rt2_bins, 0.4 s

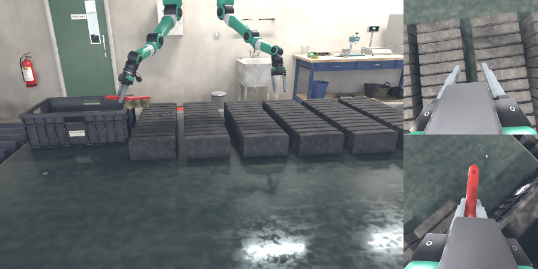R 374 -680 315, 19 -49 -85, -93 -36 0, 22. L 586 232 301, 44 -20 -88, -41 -91 0, 52. Base. Camera 1902 -943 702, -83 41 -37, 45 89 -2

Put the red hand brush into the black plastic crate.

0 128 128 128 128 128 128 254 128 128 128 128 128 128 89 105 39 91
